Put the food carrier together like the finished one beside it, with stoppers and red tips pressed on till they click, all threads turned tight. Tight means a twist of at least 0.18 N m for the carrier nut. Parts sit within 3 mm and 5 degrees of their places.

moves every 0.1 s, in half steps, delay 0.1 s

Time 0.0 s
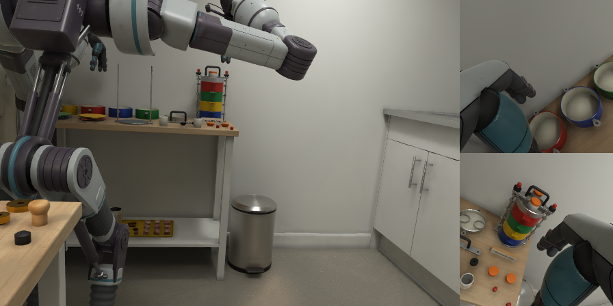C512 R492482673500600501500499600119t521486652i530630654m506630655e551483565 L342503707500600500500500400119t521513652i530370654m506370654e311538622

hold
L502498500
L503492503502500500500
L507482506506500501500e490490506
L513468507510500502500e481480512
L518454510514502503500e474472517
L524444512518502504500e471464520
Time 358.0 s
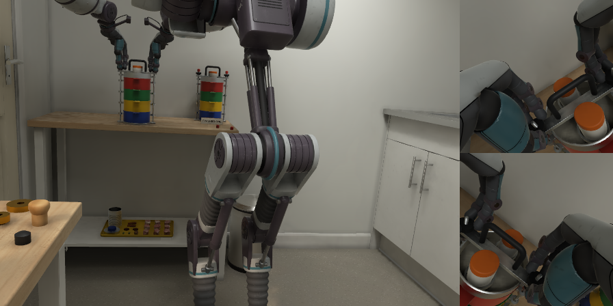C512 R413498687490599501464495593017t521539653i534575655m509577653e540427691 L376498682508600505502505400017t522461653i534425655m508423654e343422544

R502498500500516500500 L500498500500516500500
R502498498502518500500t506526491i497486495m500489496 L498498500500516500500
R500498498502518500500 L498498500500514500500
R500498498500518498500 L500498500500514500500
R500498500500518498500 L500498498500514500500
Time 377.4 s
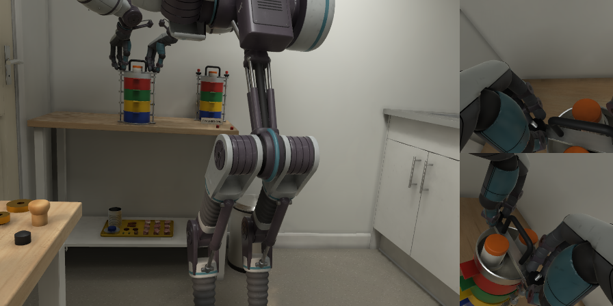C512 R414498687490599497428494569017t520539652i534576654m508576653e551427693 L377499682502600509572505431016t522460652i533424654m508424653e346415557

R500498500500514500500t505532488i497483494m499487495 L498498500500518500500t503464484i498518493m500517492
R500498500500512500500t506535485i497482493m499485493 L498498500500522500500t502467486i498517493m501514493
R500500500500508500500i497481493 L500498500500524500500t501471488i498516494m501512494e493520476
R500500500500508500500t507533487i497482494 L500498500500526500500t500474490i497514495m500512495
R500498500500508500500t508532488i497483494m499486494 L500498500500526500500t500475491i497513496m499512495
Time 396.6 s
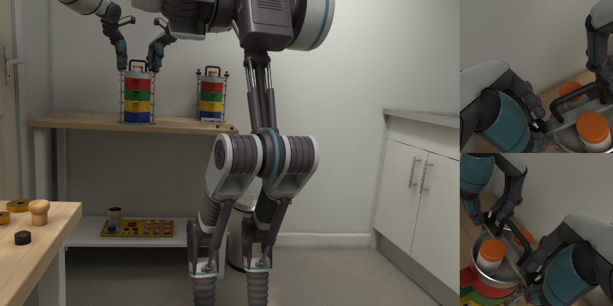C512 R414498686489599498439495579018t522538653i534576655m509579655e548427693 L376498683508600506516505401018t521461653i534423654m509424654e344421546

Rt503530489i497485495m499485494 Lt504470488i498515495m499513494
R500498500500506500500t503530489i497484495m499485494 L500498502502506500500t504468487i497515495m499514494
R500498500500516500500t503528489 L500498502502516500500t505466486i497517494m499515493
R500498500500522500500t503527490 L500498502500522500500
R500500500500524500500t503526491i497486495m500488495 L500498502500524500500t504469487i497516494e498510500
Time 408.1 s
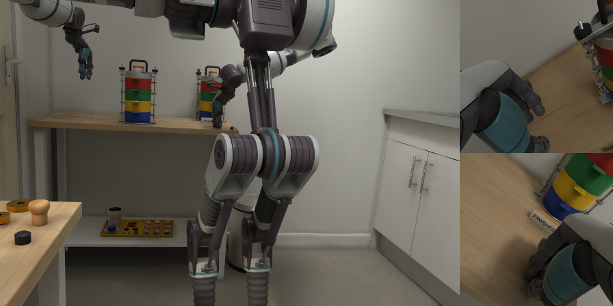C512 R489557690499600499476501597003t522544653i533568654m509569654e599456689 L344511659500600500514500401032t522468653i534416655m509416655e343444519

R500494500
R500490500
R498476500
R496458499
R478436499
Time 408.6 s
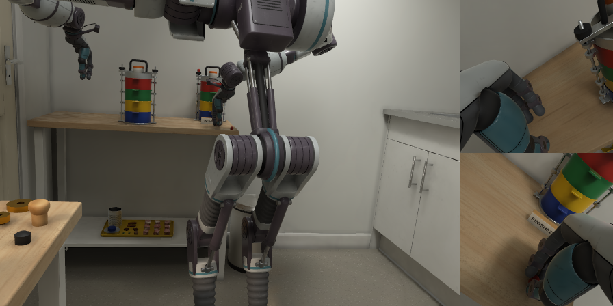C512 R489552690499600499476501597004t521544653i533568654m509569654e599453689 L344511659500600500514500401032t522468653i534416655m509416655e343445519

R451424499500502500500
R427420496
R415420495e420452519
R413422495500502498500
R415424495500502500500
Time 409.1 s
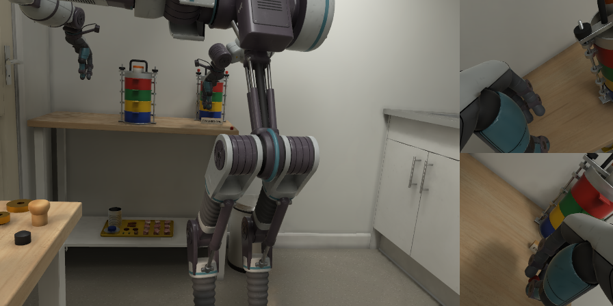C512 R471532689500600499478501597003t521544653i533568654m509569654e584441693 L344511659500600500514500401032t522468653i534416655m509416655e343445519

R417424496500502500500
R415424495
R413422495500502500500
R415424495e419454496
R415424495 Le500502498
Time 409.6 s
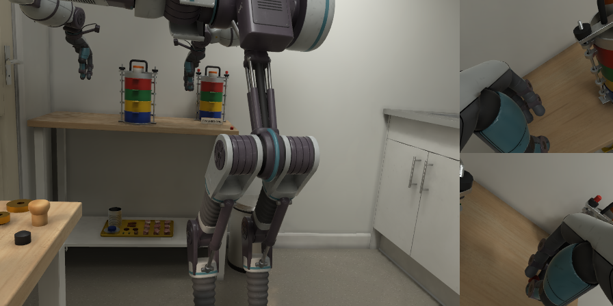C512 R449512688500600499479501598003t521544653i533568654m509569654e563431694 L344511659500600500514500401032t522468653i534416655m509416655e343445519

R415424495502502502500
R417428494
R415420497
R417424496500502500500
R415426495
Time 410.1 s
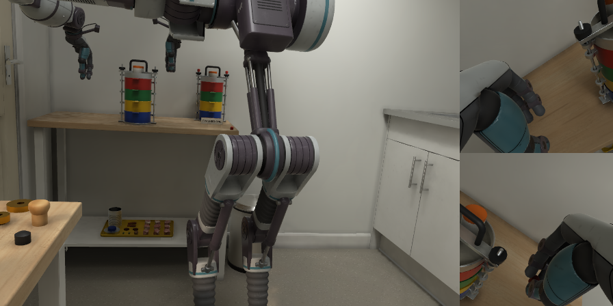C512 R428492687500600499481501598003t521544653i533568654m509569654e544422691 L344511659500600500514500401032t522468653i534416655m509416655e343445519

R411430494
R405438495502502500500
R399452494
R393468494502502500500 L500500500
R389480493
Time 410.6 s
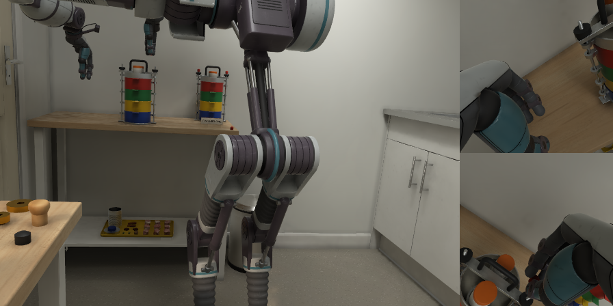C512 R402478686500600499483501598003t521544653i533568654m509569654e520416683 L344511659500600500514500401032t522468653i534416655m509416655e343445519

R387492493502502502500
R395514495502502502500e404534460
R411542496502502502500e415562467 Le500498500
R437560498e439560478
R469564501e469544491
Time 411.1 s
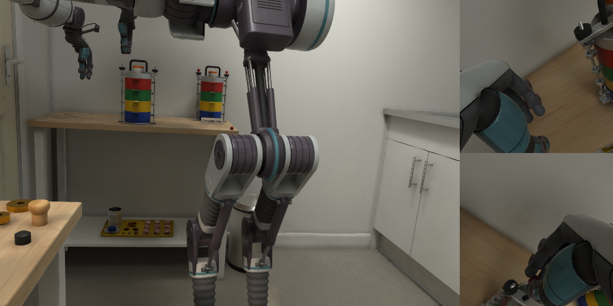C512 R378484684501600499484501599003t521544653i533568654m509569654e497425673 L344511659500600500514500401032t522468653i534416655m509416655e343445519

R493544503e493528503
R504522501e503512505
Re503502503
hold
hold
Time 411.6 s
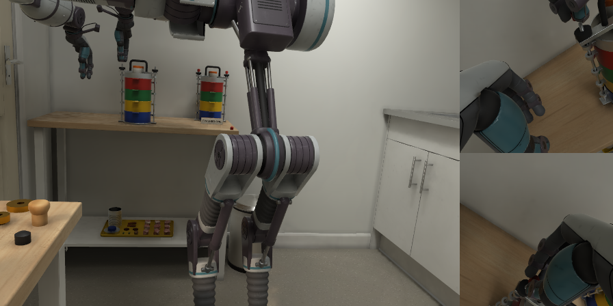C512 R377489684499600500484500599003t521544653i533568654m509569654e496428673 L344511659500600500514500401032t522468653i534416655m509416655e343445519

R500502502500502500500
hold
R502500500
R502502498
R500504498
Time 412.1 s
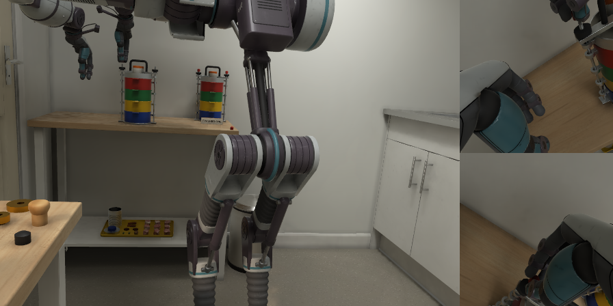C512 R377490684499600500485500599003t521544653i533568654m509569654e496428674 L344511659500600500514500401032t522468653i534416655m509416655e343445519

R500508500
R500508502
R500508502
R500508500
R500510498e501522504
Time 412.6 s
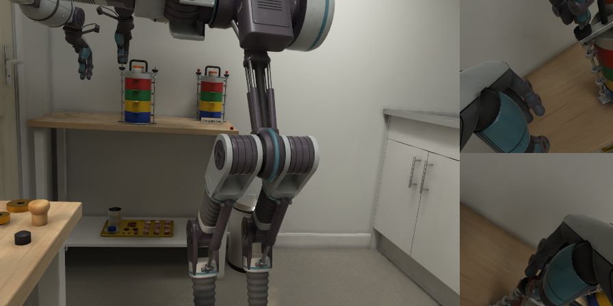C512 R377491684499600500485500599003t521544653i533568654m509569654e496429674 L344511659500600500514500401032t522468653i534416655m509416655e343445519

R500510500e499524504
Re500514502
hold
Rt502511497i499495499
hold
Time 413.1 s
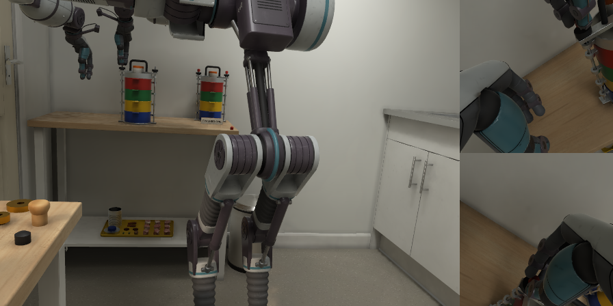C512 R377493684499600500485500599004t521544653i533568654m509569654e496432674 L344511659500600500514500401032t522468653i534416655m509416655e343445519

Rt501506498i500497499m500497499
Rt499500500i500500499m500499500
Rt499499500m500501500
Ri499501500
Rt500499500i499501500m500501500
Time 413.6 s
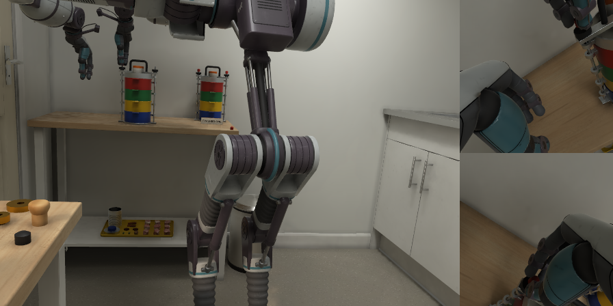C512 R377493684499600500485500599007t521542654i534569654m509570654e496432674 L344511659500600500514500401032t522468653i534416655m509416655e343445519

Ri500502500m500502500
Rt500495500i500506500m500506500
Rt500492500i500512500m500511500
Rt500493500
Rt500497500i500506500m500505500
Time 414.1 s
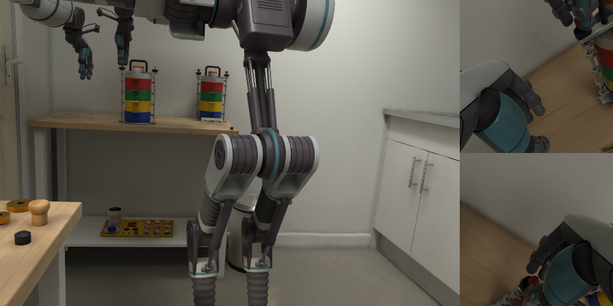C512 R377493684499600500485500599021t521536654i533577654m509578654e496432674 L344511659500600500514500401032t522468653i534416655m509416655e343445519

Ri500501500
Rt500501500
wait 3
R500496500
R500476500
R506450499500502500500
R529430500500506500500
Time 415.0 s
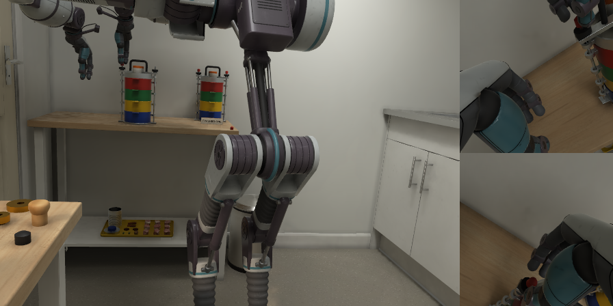C512 R377488684499600500485500599025t521535654i533580654m509581654e496430674 L344511659500600500514500401032t522468653i534416655m509416655e343445519

R556428498500512500500
R582452500500518500500
R600480500498522500500
R611500500498524500500
R611508500498524498500e577470530 Le500500502
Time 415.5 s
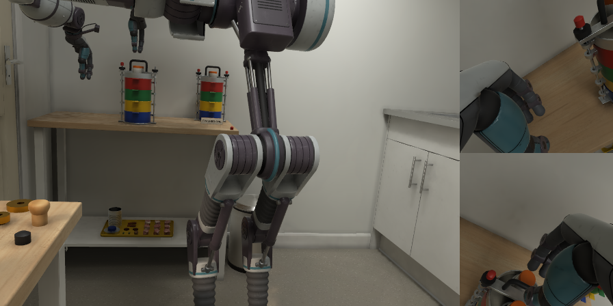C512 R398478684498600500501500600025t521535654i533580654m509581654e512423681 L344511659500600500514500401032t522468653i534416655m509416655e343445519

R609518500498522498500e574450519
R607524500498524498500e571450514
R605538499498524498500e566478517
R603546499498522498500e565494519
R598560502498520498500e560488514
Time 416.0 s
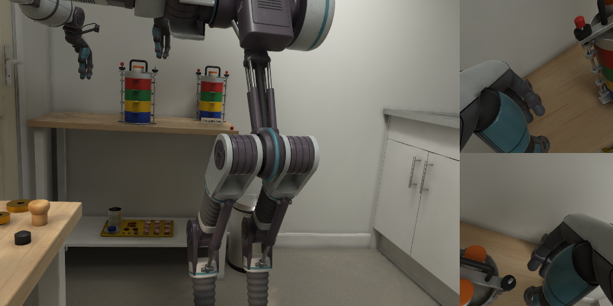C512 R425485684498600500521500598025t521535654i533580654m509581654e530415686 L344511659500600500514500401032t522468653i534416655m509416655e343445519

R594562503498520498500e553488510
R592566500498520498500
R591566498498520498500
R590566500498520498500e551508511
R590566500498520498500e542490503
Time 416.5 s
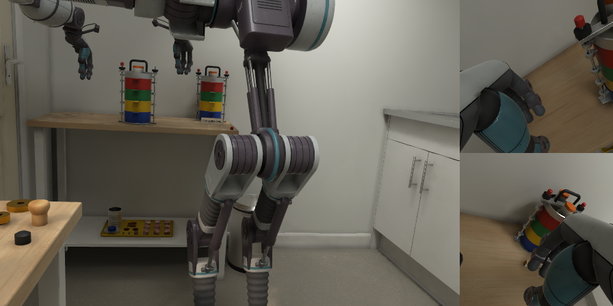C512 R449502684498600500538501593025t521535654i533580654m509581654e545416690 L344511659500600500514500401032t522468653i534416655m509416655e343445519

R590564500500520498500e546500506
R591562498500520500500e553524512
R590566500498520500500e555534512 Le500502500
R592566502498518498500
R592568500498518498500
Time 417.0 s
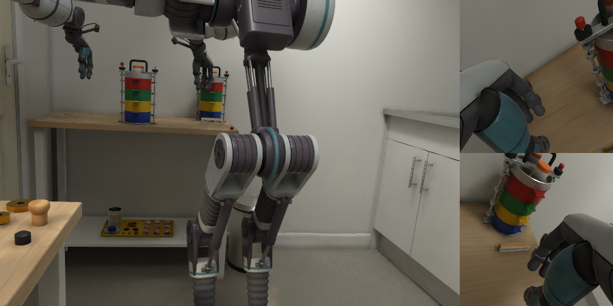C512 R473519684498600499553501584025t521535654i533580654m509581654e559421692 L344512659500600500514500401032t522468653i534416655m509416655e343445519

R588558501500520500500
R589564497500520498500
R590564500500520498500
R588564499500518500500e562536500
R584562501500518500500e558532499 Le500500500
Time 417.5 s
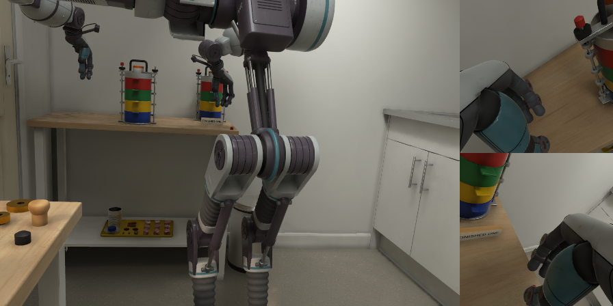C512 R496535684498600500567501574025t521535654i533580654m509581654e575431693 L344511659500600500514500401032t522468653i534416655m509416655e343445519

R562554500500514498500
R537546498498508498500
R512520501
hold
R500500500
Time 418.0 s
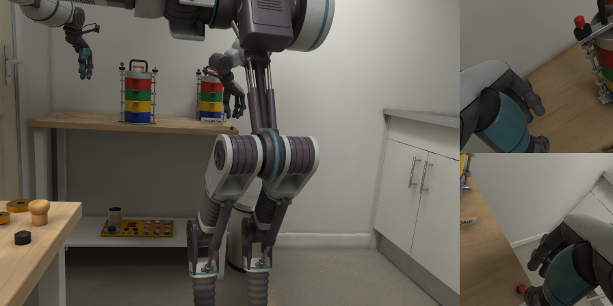C512 R505544683499600500572501569025t521535654i533580654m509581654e581437693 L344511659500600500514500401032t522468653i534416655m509416655e343445519

hold
R500502500t500501500i500499500m500498500
R500518500t500504499m500499500
R500534502t500501500m500499500
R502544502
R502546502t500499500
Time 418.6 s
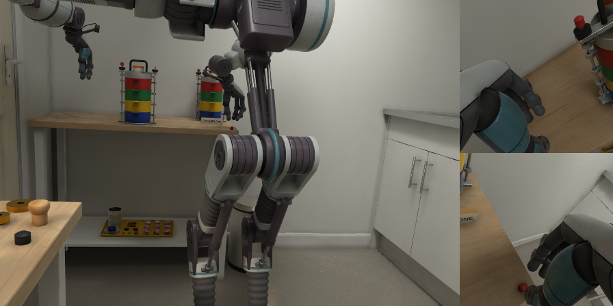C512 R505549684499600499572501569022t521537653i533579654m509580654e580440694 L344511659500600500514500401032t522468653i534416655m509416655e343445519

R502544502
R500538502
R500522500
hold
hold
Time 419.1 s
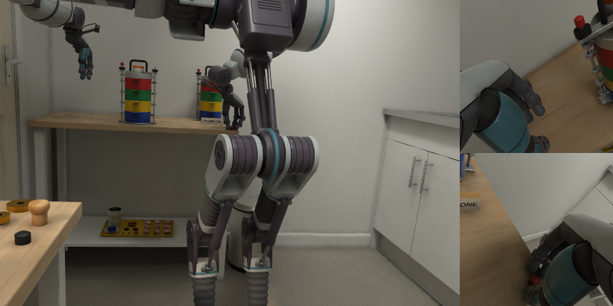C512 R505557684499600499572501569022t521537653i533579654m509580654e578445694 L344511659500600500514500401032t522468653i534416655m509416655e343445519

Rt500501500i500499500m500499500
R500502500t500504500i500496500m500495500
hold
Rt500505500i500496500m500495500
Rt500505500i500496500m500495500
Rt500505500i500496500m500495500
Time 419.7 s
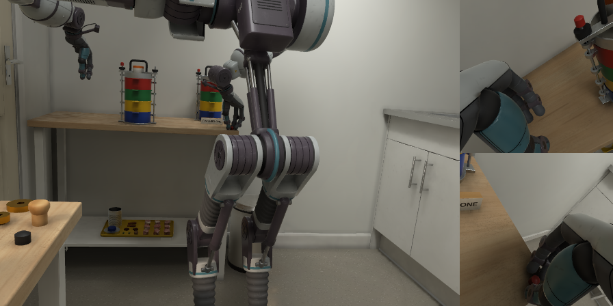C512 R505557684498600499572502569015t521539653i533576654m509575654e578445694 L344511659500600500514500401032t522468653i534416655m509416655e343445519

Rt500506500i500496500m500495500
Rt500506500i500495500m500495500
Rt500502499i500495500m500498500
Ri500495500m500500499
Rt500506498i500499499m500498499
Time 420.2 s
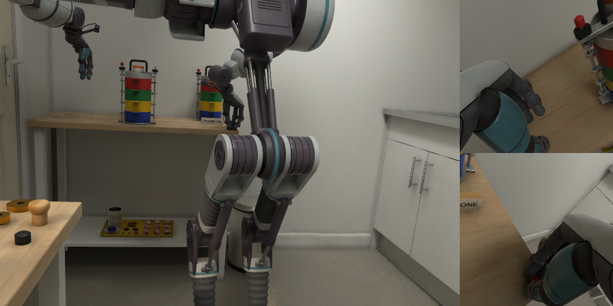C512 R505557684498600499572502569007t521542654i534569655m509569655e579445694 L344511659500600500514500401032t522468653i534416655m509416655e343445519

Rt501512498i500499499m499496499
Rt501516496i499497498m499494498
Rt501516496i499495498m499493497
hold
Rt501513496
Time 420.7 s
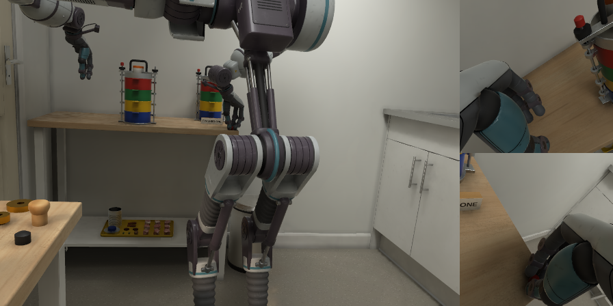C512 R505557684498600499572502569003t522545654i534569654m509569655e578445694 L344511659500600500514500401032t522468653i534416655m509416655e343445519

hold
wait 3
R500500502
R500498502
R500492500
R500486500
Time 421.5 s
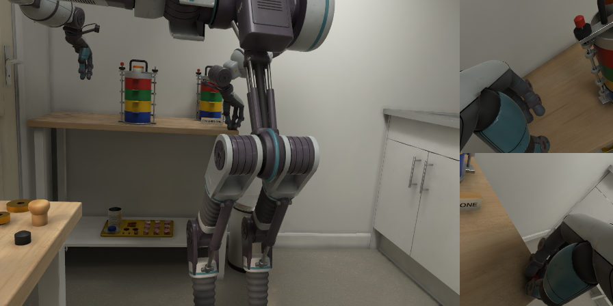C512 R505557684499600499572501569003t522545654i534569654m509569655e578445694 L344511659500600500514500401032t522468653i534416655m509416655e343445519

R500468500e500472498
R496448499e507464497
R482424500500496500500e503452497
R467414501500490500500e491444496
R442416501500482500500
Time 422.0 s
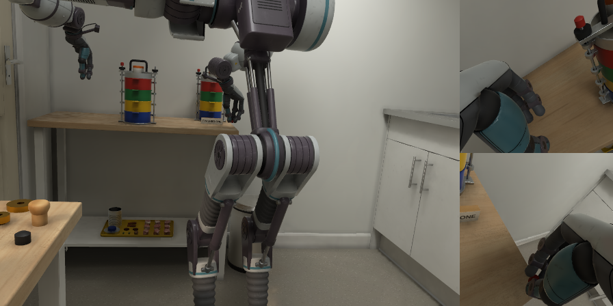C512 R504547684499600500571501570003t522545654i534569654m509569655e579438693 L344511659500600500514500401032t522468653i534416655m509416655e343445519

R422430501498476498500
R411440503500474498500
R407442504500474500500t500512496i498494498
R407444502500472500500
R407444502500472500500e442462493
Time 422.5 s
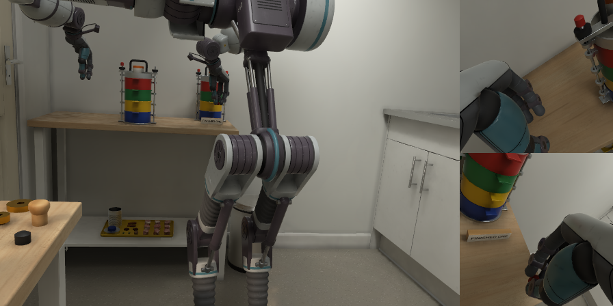C512 R482527685500600500554501584003t522545653i534569654m509569655e564424693 L344511659500600500514500401032t522468653i534416655m509416655e343445519

R407444502500472502500e443456489
R407442502500472502500e449460489
R407442502500472502500
R409444502500472500500
R409444504502472502500
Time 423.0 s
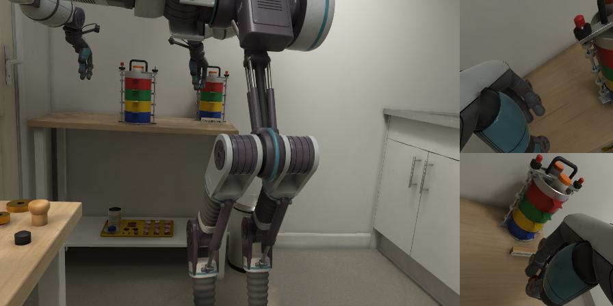C512 R461514685500600499533501594003t522545653i533569654m509569655e553416691 L344511659500600500514500401032t522468653i534416655m509416655e343445519

R407444502502472502500
R408444500500472502500
R407444502500472500500
R409444502500472500500
R407444502500472502500e457476482
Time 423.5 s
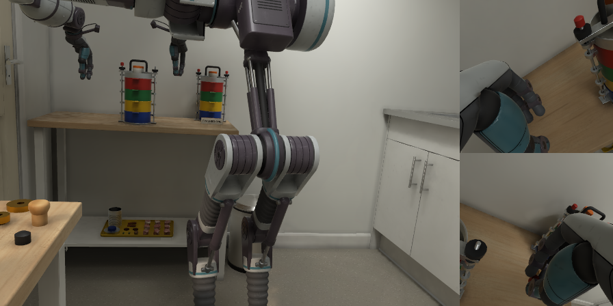C512 R437499686501600500509500600003t522545653i533569654m509569655e540410687 L344511659500600500514500401032t522468653i534416655m509416655e343445519

R409446502500472502500t499512497
R415452503502474502500
R440482503502482502500
R467514503502490502500
R487522501500496502500
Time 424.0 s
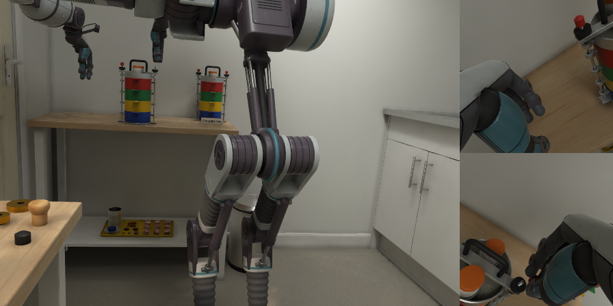C512 R414488686501600500485500599003t521545654i533569654m509569655e528407683 L344511659500600500514500401032t522468653i534416655m509416655e343445519

hold
hold
hold
hold
hold
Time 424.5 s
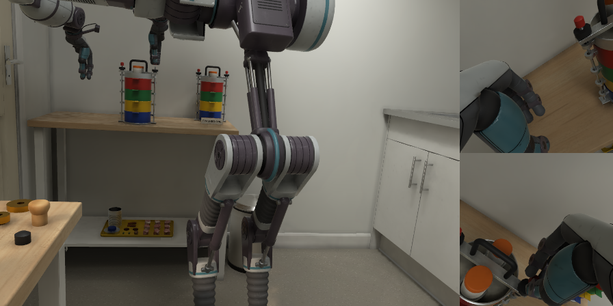C512 R414489686500600500484500599003t521545654i533569654m509569655e528408683 L344511659500600500514500401032t522468653i534416655m509416655e343445519

R502502500
R504504501500500502500
R504504499
R502504498
R500506500
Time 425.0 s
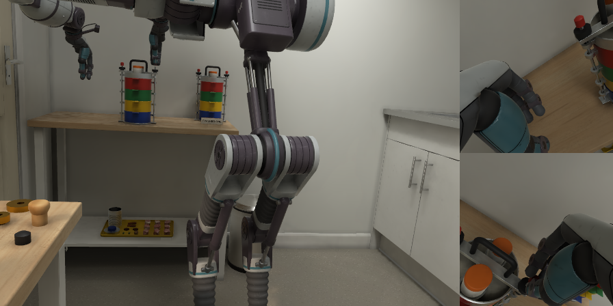C512 R414490686499600500484500599003t521545654i533569654m509569655e529409684 L344511659500600500514500401032t522468653i534416655m509416655e343445519

R500508500
R500508500
R500508500
R500508500
R500508502
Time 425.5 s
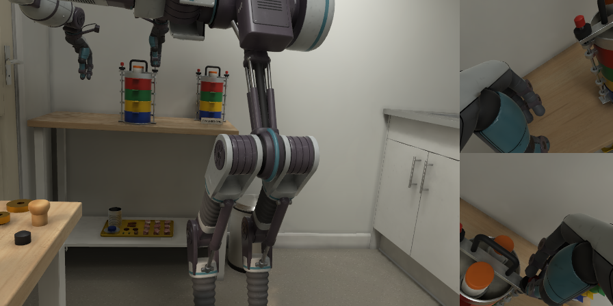C512 R414492686499600499484500599003t521545654i533569654m509569655e528409684 L344511659500600500514500401032t522468653i534416655m509416655e343445519

R500508502
R500504500
hold
hold
hold
Rt500506498i499497499m500496498
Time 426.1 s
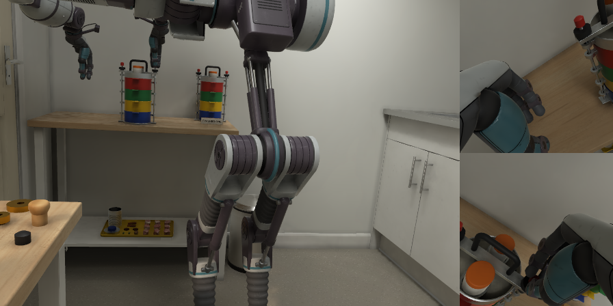C512 R414493686499600500484500599003t521545654i533568654m509569655e528410684 L344511659500600500514500401032t522468653i534416655m509416655e343445519

Rt500501500i500499500m500499500
Rt500499500i500501500m500501500
hold
Rt500499500i500501500m500501500
Ri500502500m500502500
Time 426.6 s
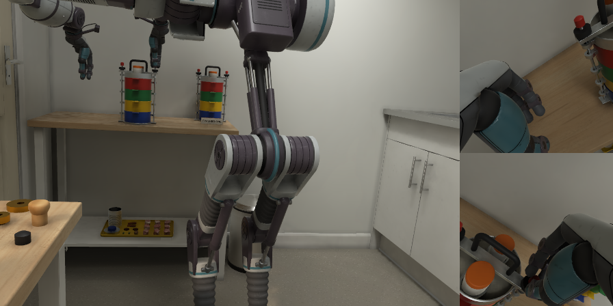C512 R414493686499600500484500599006t521543654i533570654m509570655e528410684 L344511659500600500514500401032t522468653i534416655m509416655e343445519

Rt500495500i500506500m500506500
Rt500492499i500511500m500510500
Ri500512500m500511500
Rt500496499i500506500m500506500
Ri500501500m500502500
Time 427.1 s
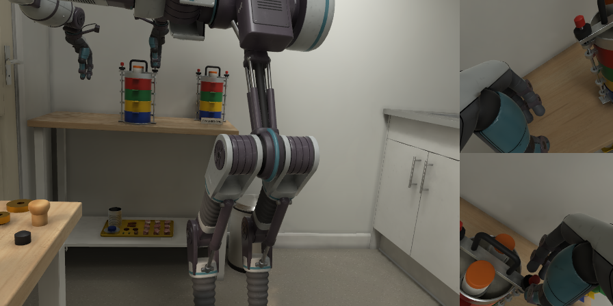C512 R414493686500600500484500599022t521537654i534580654m509579655e528410684 L344511659500600500514500401032t522468653i534416655m509416655e343445519

Ri500498500m500499500
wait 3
R500498500
R500480500
R500460500
R500442500
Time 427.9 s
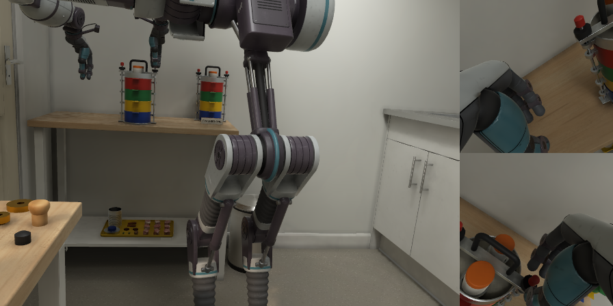C512 R414492686500600499484500599024t521535653i534580654m509580655e528410684 L344511659500600500514500401032t522468653i534416655m509416655e343445519

R500438498
R500458498
R500484500
hold
hold
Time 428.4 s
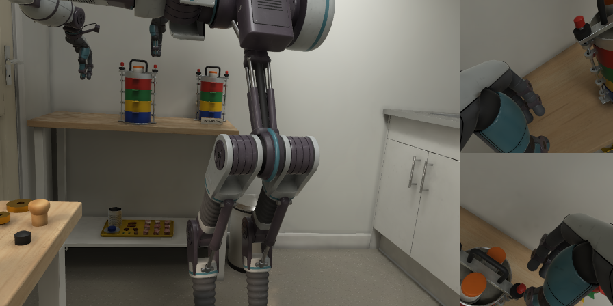C512 R414481686499600500484500599024t521535653i534580654m509580655e530404682 L344511659500600500514500401032t522468653i534416655m509416655e343445519

Ri500501500
Rt518506500i501513502m501506502
Rt547528491i504548497m501535506
Rt561550473i504576482m500575496
Rt546567454i503578466m497589478
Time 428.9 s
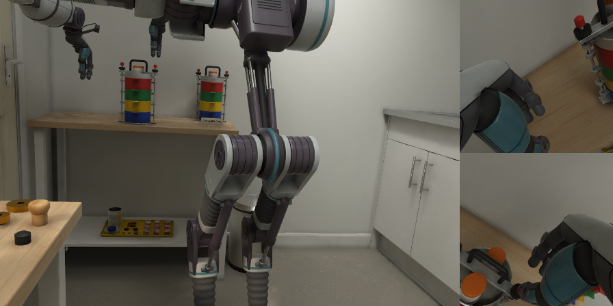C512 R414481686499600500484500599036t553549651i536610656m510601660e530404682 L344511659500600500514500401032t522468653i534416655m509416655e343445519

Rt507570445i500548472m496567472
Rt488549460i499520484m497533478
Rt488522482i499506493m499513489
Rt499499501i496490510m500498501
Rt498482512i489455529m499452522
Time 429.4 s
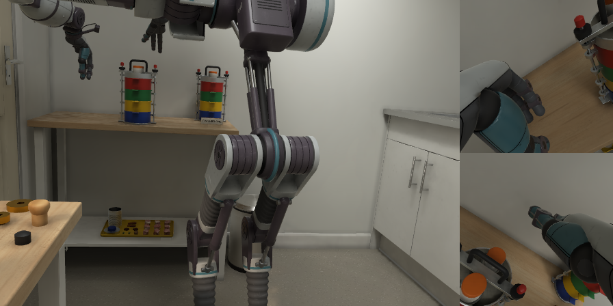C512 R414481686499600500484500599031t577627591i537674624m506683632e530404682 L344511659500600500514500401032t522468653i534416655m509416655e343445519

Rt487466517i489413534m500392508
Rt471452511i494404519m502384464
Rt459446496i498435503m503422440
Rt468461491
Rt482479493i499492498m501495482
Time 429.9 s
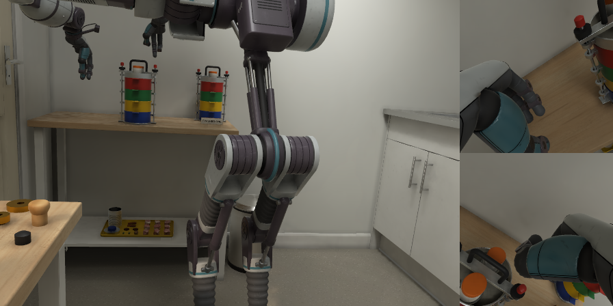C512 R414481686500600500484500599000t544570606i525570656m508556603e530404682 L344511659500600500514500401032t522468653i534416655m509416655e343445519

Rt492494496i500495499m500499495
R500502500502500500500t496496499i501494499m500500498
R502510500508500502500i501494498
R504518499514498503500i500498499
R505524497520498502500i500498499
